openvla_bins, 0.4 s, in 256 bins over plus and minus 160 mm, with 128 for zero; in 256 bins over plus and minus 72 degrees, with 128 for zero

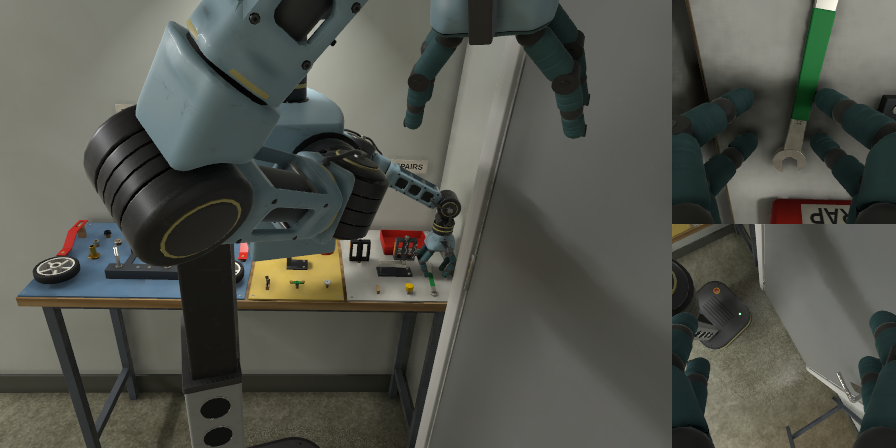R 135 -103 375, 26 59 77, 90 15 -42, 112, tips 19 -66 131, 19 66 131, -19 66 131, -19 -66 131. L 300 140 1319, -6 88 46, -100 -2 -9, 40, tips 19 28 131, 19 -28 131, -19 -28 131, -19 28 131. Base. Camera 731, 6 -88 -46

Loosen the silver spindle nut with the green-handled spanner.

128 128 128 128 128 128 255 128 128 128 128 128 128 128 128 128 128 128 128 124 129 129 128 129 129 38 128 118 128 128 138 128 128 138 128 128 119 128 128 128 128
